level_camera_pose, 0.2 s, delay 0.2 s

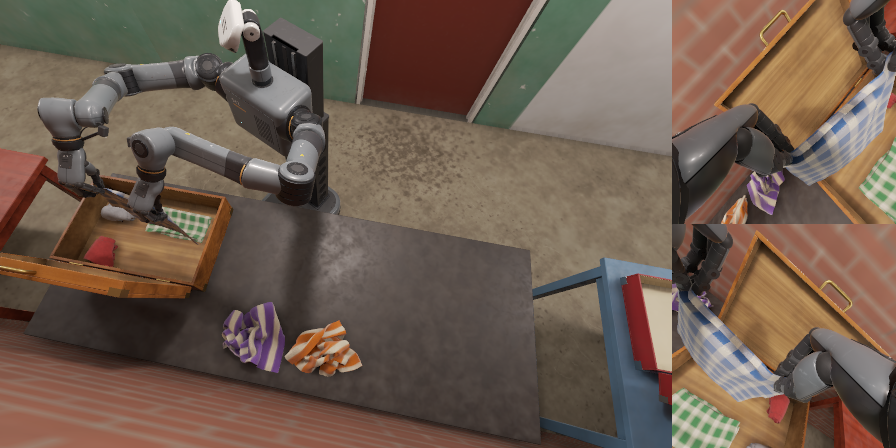R -676 830 457, 0 100 -1, -16 -1 -99, 0, tips 16 36 124, 24 51 125, 6 54 126, -13 48 121. L -492 828 388, 0 100 0, 48 0 88, 0, tips 15 -41 123, 24 -52 125, 6 -55 125, -13 -48 121. Base. Camera 1999, 2 92 39, 100 -3 0
R331707364500600499484499401000t500500500i500500500m500500500r500500500 L377707347500600500548500588000t500500500i500500500m500500500r500500500 B500500500

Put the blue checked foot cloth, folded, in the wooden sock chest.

R327710364500600499489499401000t507543476i498474486m500485492 L373710349500600500544500590000t509461477i498526486m500514492r499500500
